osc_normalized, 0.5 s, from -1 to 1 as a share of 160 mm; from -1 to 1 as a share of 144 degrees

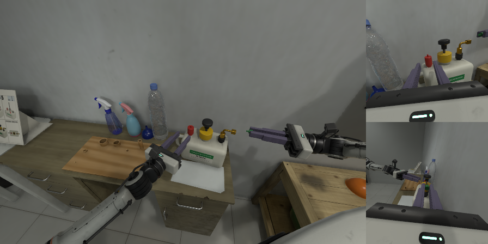R 406 -416 226, 64 77 -4, 77 -64 -1, 14. L 532 -172 167, 63 -77 -12, -77 -64 0, 43. Base. Head -21 40. Camera 150 -30 594, 72 -27 -64, -35 -94 0

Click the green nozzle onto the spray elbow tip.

[0.069, 0.036, -0.107, 0.008, -0.011, 0.002, 1.00, 0.004, -0.050, -0.012, -0.003, -0.003, -0.006, 0.33, 0.000, 0.000, 0.000, 0.000, 0.000]
